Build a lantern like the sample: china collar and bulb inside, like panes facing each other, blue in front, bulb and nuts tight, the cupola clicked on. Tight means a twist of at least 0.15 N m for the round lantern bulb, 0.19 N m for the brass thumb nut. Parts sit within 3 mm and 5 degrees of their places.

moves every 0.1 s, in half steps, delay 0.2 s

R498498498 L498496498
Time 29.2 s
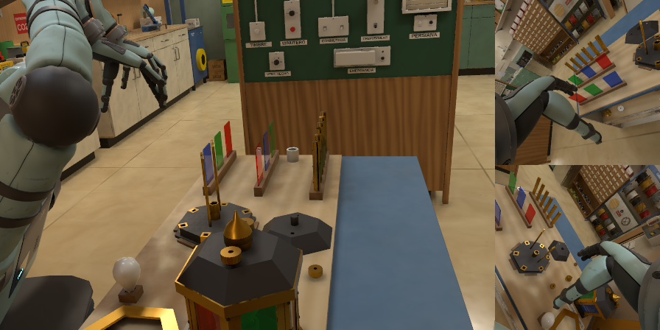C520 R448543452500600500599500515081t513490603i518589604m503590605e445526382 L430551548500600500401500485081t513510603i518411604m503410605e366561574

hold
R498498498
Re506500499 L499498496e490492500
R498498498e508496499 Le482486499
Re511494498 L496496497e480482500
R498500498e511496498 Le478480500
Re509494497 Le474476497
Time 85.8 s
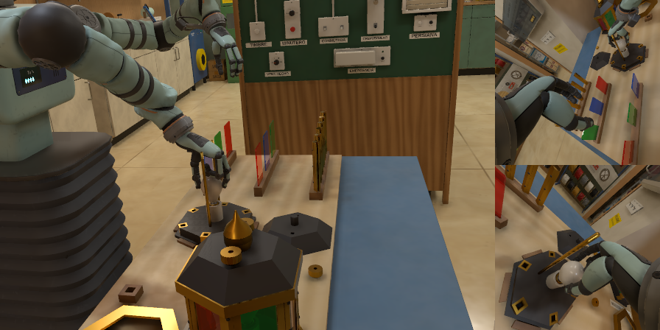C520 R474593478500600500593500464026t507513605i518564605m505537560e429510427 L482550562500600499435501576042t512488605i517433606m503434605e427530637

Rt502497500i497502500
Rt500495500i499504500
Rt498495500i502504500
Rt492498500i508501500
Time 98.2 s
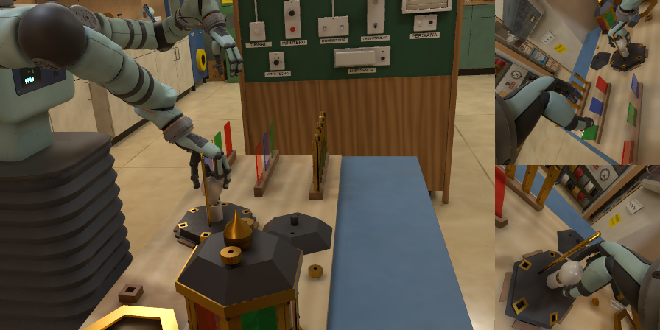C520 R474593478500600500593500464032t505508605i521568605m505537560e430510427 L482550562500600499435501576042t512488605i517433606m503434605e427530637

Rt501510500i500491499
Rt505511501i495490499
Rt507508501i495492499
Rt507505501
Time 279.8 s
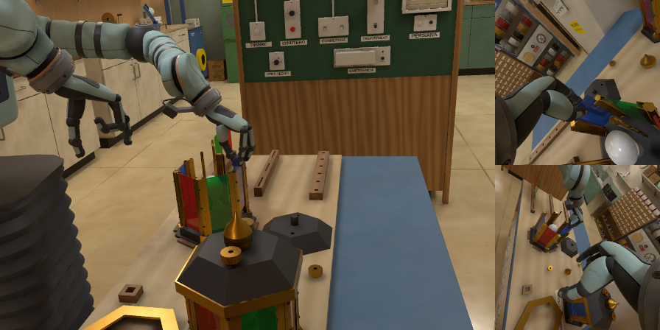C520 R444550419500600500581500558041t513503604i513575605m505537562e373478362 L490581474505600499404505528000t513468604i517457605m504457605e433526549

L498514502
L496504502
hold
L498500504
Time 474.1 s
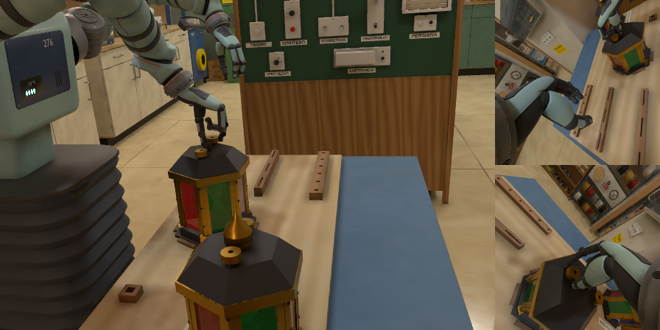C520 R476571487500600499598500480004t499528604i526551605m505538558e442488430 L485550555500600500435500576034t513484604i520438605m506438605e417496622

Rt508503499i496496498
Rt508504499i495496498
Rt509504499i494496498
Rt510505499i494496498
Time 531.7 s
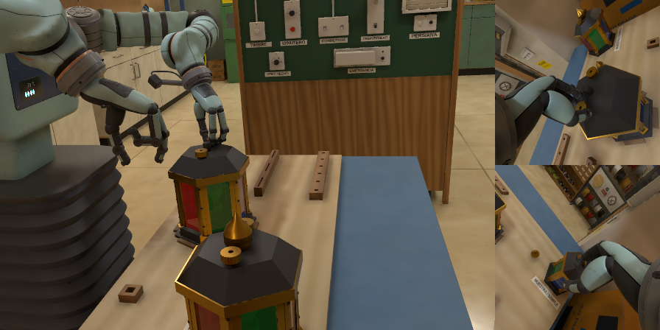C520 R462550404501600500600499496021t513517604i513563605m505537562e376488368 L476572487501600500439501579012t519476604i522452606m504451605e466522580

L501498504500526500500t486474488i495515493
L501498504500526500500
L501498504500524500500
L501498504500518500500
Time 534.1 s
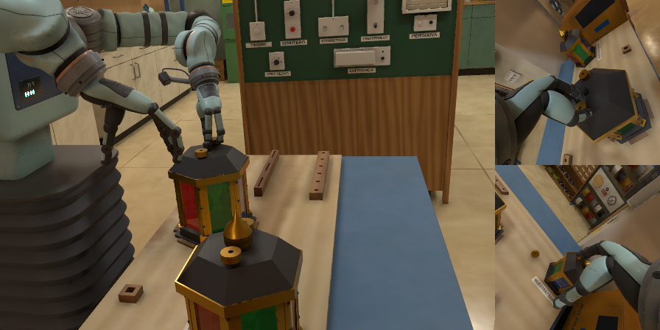C520 R462550404501600500600499496081t513490603i519587605m505589605e376488368 L476572487500600499462501592011t520476604i523453605m504451604e464522582

hold
hold
hold
R508508509500506500500t500504501i501500500m501499500 Lt491477491i497514495
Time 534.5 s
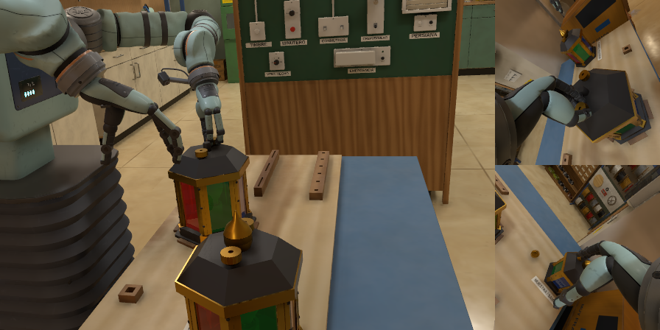C520 R462550404501600500600499496081t513490603i519587605m505589605e376488368 L476572486500600499461501592012t519476604i520451605m503450605e465522582

R517522515500516500500t500511501i501494500m501493500 Lt495490497i499506498m501505498
R526534522500526500500t500516501i500489500m500488500 Lt500501500i500499500m500500501
R533542525500532500500m500488500 L501494504m500499500
R535546526500534500500t500504500i500497499m500494500 L499476508500506500500t498501500i499498500m500498500
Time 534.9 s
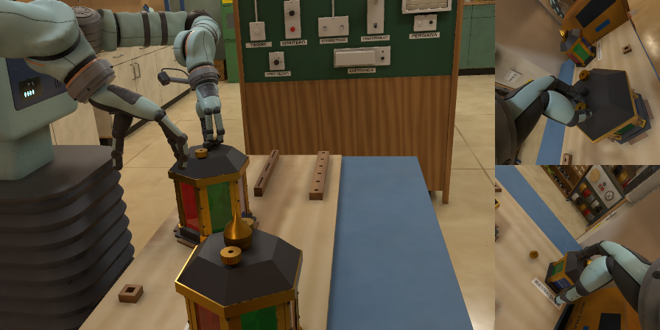C520 R464554405500600500599500488074t513497604i520582606m506585605e380488368 L476572486500600499461501592013t520476604i520451606m504450605e465522582

R535548528500536500500t500502500i500496500m500495500 L501458518t498502500m500498500
R534550529500536498500t500504500i500498500m500499500 L504450548500496500500t498503500i499499499m500497499
R534550529500536498500t500509500i500497501m500497500 L506454578500490500500t497507500i500490499m500491500
R536550530500536498500t500501500i500499500m500499500 L507462594500488500500t495505500m501491500
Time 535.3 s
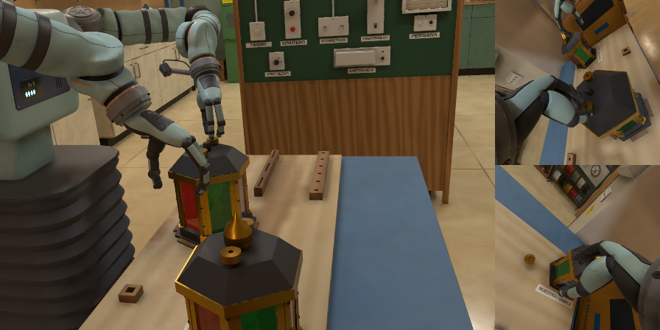C520 R473565411500600501593501463057t513505605i520574605m505575605e398488373 L477566489500600499463501593018t519478604i520448606m503448605e464519584

R535550528498536500500t500497500m500498500 L509468598500486500500m502494500
R535552526498536500500 L509472598502486502500t497501500
R535556526500536498500 L510474600502486502500m501499500
R535556524500536498500t500499500 L509476598500484500500t498500500
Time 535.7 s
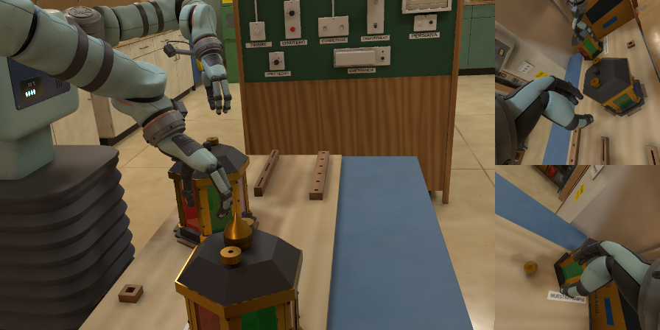C520 R481577417499600500579501439053t513507605i520573605m505573605e417493382 L479559509501600499454501589033t515484604i520438605m505439605e454512600

R535558524500536500500 L508476600500484500500
R535560524500534500500 L508478600500486502500
R530562523500530498500 L509478598500486502500
R519554515500520498500 L509480594502486500500
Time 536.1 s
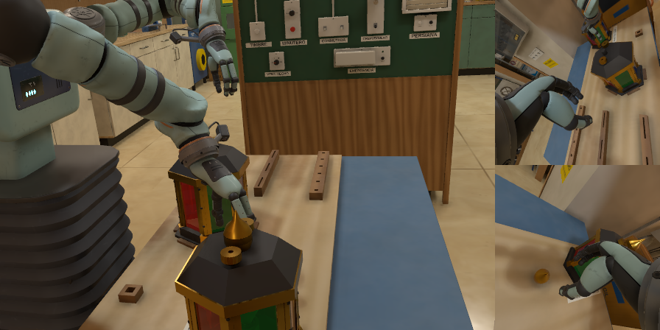C520 R489591422499600501559501420054t513506605i520573605m505573605e432503393 L482554531501600499444501583034t513484604i520438605m505438605e437504615

R509540505500510498500 L507482586502486500500
R502520498 L504484566502490500500
L501488542502494500500
L502492520500496502500
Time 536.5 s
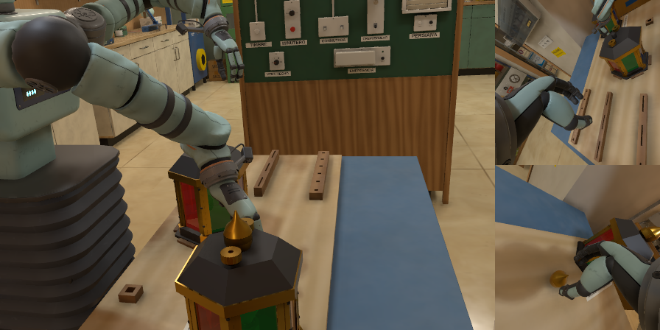C520 R493602425500600500548500412054t513506605i520573605m505573605e438514402 L484551551501600499436501577034t513484604i520438605m505438605e420497622

R498498498 L499496506
hold
L498498498
hold
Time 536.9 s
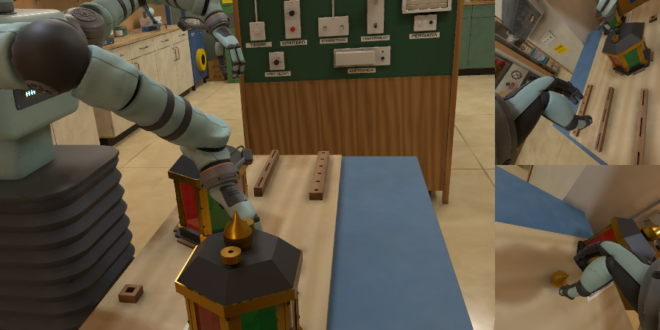C520 R493602425500600500548500413054t513506605i520573605m505573605e439515402 L484550556500600499434501575034t513484604i520438605m505438605e416495623

hold
L495496497
R497496496 L495496495
hold
hold
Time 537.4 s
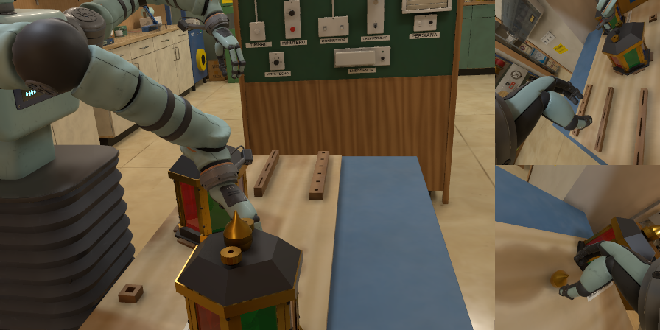C520 R493602425500600500548500413054t513506605i520573605m505573605e439515402 L484550555500600499434500575034t513484604i520438605m505438605e416495623

L498496498
hold
R498506498
R498520498
R498530498
R498532498
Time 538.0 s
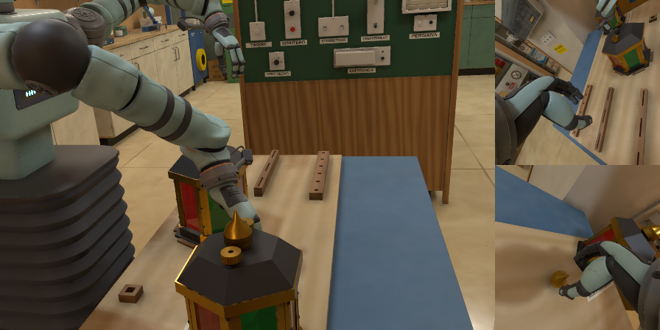C520 R493602425500600500548500413054t513506605i520573605m505573605e438515402 L484550555500600499434500575034t513484604i520438605m505438605e416495623

R496532499
R496530499500502500500
R496522499
R498508498
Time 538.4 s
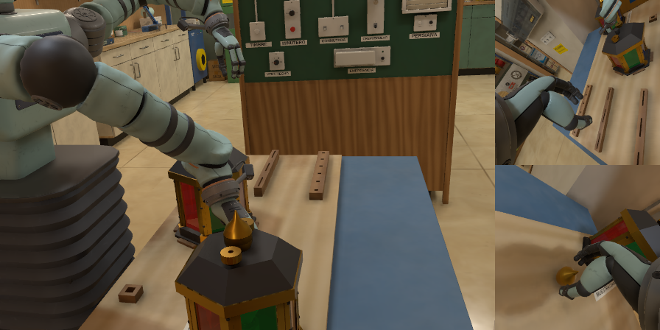C520 R493610425500600500548500412054t513506605i520573605m505573605e439520404 L484550555500600499434500575034t513484604i520438605m505438605e416495623

hold
hold
Rt500502500i500497500m500497500
Rt500505500i500495500m500495500
Ri500495500m500495500
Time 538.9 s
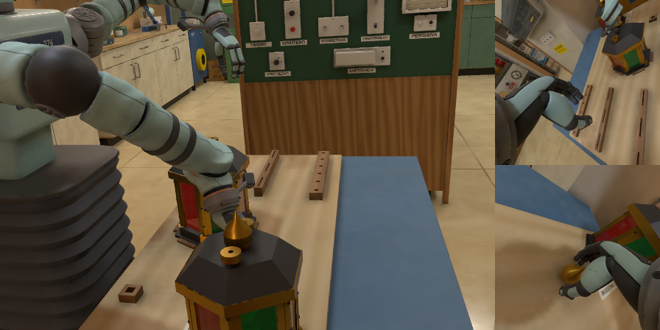C520 R493613425500600500548500412054t513506605i520573605m505573605e439523404 L484550555500600499434500575034t513484604i520438605m505438605e416495623

Rt500504500i500495500m500495500
Rt500504500i500495500m500495500
Rt500504500i500495500m500495500
Rt500504500i500495500m500495500
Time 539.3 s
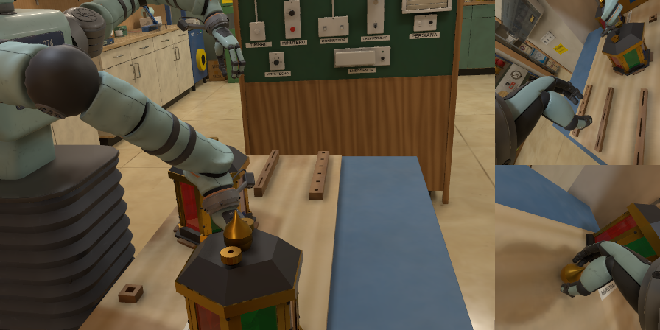C520 R493613425500600500548500412043t513511605i520566605m505566605e439523404 L484550555500600499434500575034t513484604i520438605m505438605e416495623

Rt500504500i500495500m500495500
Rt500504500i500495500m500495500
Rt500504500i500495500m500495500
Ri500498499m500498499
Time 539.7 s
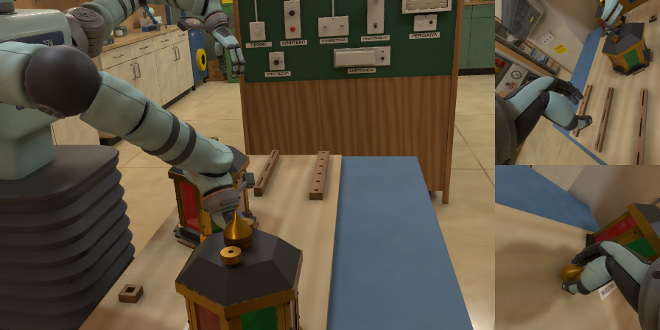C520 R493613425500600500548500412032t513515605i520560605m505560606e439523404 L484550555500600499434500575034t513484604i520438605m505438605e416495623

Rt501512498i500495499m500495498
Rt502521495i499492498m500492497
Rt502523494i499491498m500491497
Rt502523493i498488497m499489496
Rm499488496
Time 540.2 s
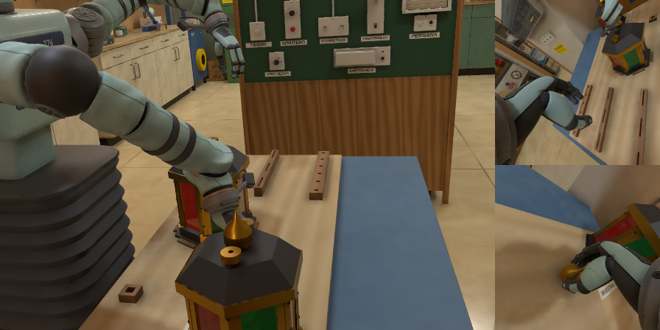C520 R493613425500600500548500412029t513517605i520559605m505559605e439523404 L484550555500600499434500575034t513484604i520438605m505438605e416495623

hold
Rt501521494
hold
R498494498
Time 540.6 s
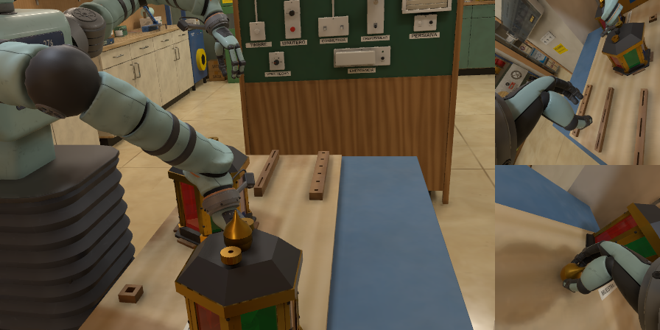C520 R493613425500600500548500412028t513518604i520558605m505558605e439523404 L484550555500600499434500575034t513484604i520438605m505438605e416495623

R498476498
R498456498
R498440498
R496428503500498500500
R492418514500494500500
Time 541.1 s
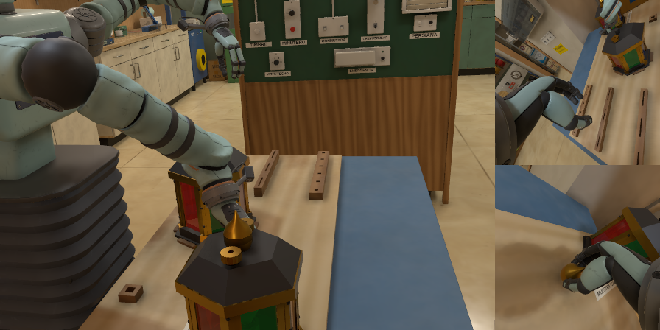C520 R493609425500600500548500412028t513518604i520558605m505558605e439519403 L484550555500600499434500575034t513484604i520438605m505438605e416495623

R488410526500490500500
R483410544500484500500
R480414556500480502500
R475420563500476502500
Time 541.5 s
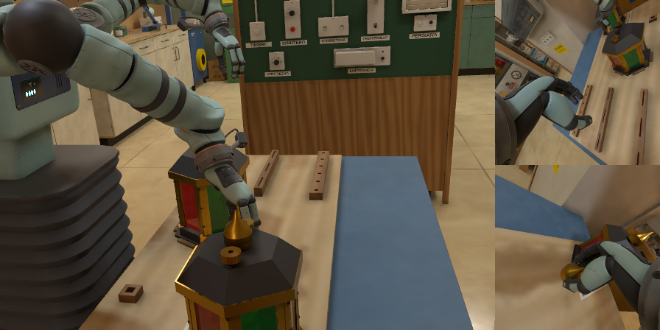C520 R492592428501600500552500414028t513518604i520558605m505558605e437506401 L484550555500600499434500575034t513484604i520438605m505438605e416495623

R473424568500474500500
R472428572500472500500
R473432576500472502500t500522494i499488497m500490497
R471438578500470502500
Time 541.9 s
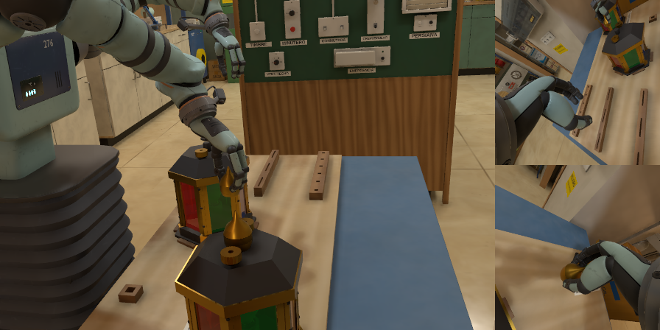C520 R487574441501600500566500425028t513518604i520558605m505558605e436493404 L484550555500600499434500575034t513484604i520438605m505438605e416495623

R470442581500470500500
R468448583500468500500
R466460585500468502500
R470484583500468500500e513496536
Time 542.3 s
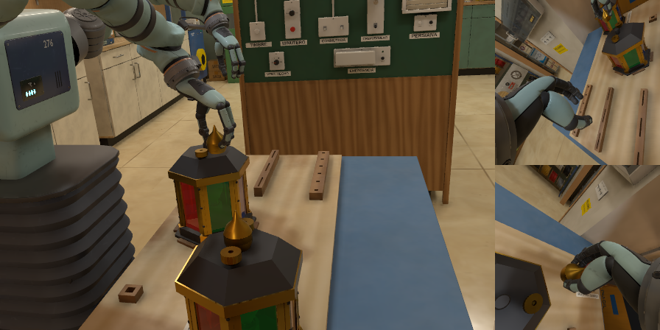C520 R481561459501600500581499441028t512518604i520558605m505558605e435484411 L484550555500600499434500575034t513484604i520438605m505438605e416495623

R474510572500472500500
R483530542502484500500
R492534512502494500500
R496522499
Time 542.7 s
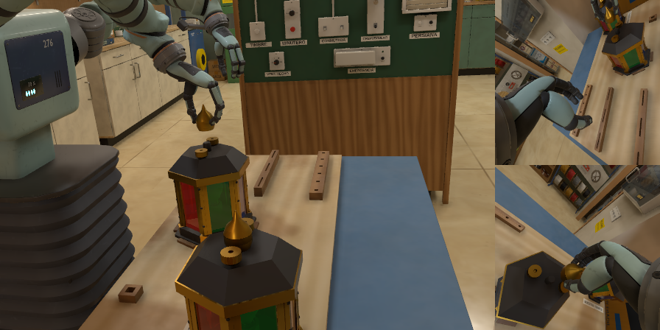C520 R475558477500600499592499462028t512518604i520558605m505558605e438482420 L484550555500600499434500575034t513484604i520438605m505438605e416495623

hold
hold
hold
hold
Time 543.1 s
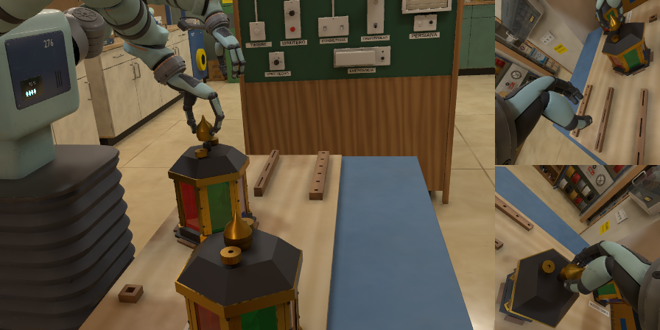C520 R474563478500600500593500464028t512518604i520558605m505558605e439485421 L484550555500600499434500575034t513484604i520438605m505438605e416495623

R500500498t503522494m500489496
R500504498
R500506498
R498508498
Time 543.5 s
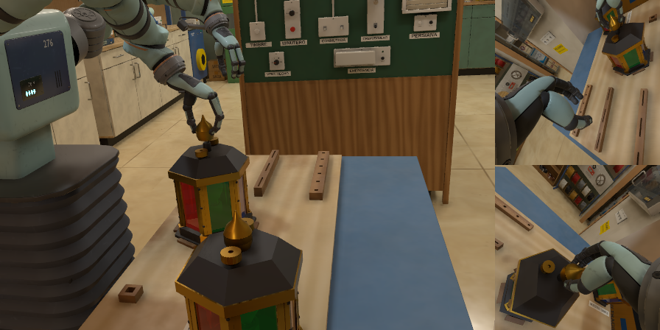C520 R474563478500600500593499464028t512518604i520558605m505558605e440485421 L484550555500600499434500575034t513484604i520438605m505438605e416495623

R496508499
R496508499
R498508498
R498508498
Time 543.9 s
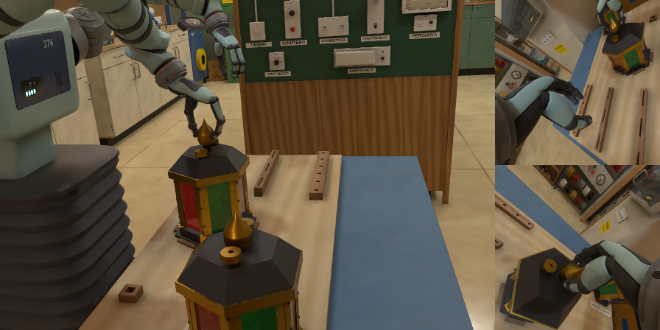C520 R474565478500600500593500464028t512518604i520558605m505558605e440486422 L484550555500600499434500575034t513484604i520438605m505438605e416495623

R498508498
R498506498
R498502498
hold
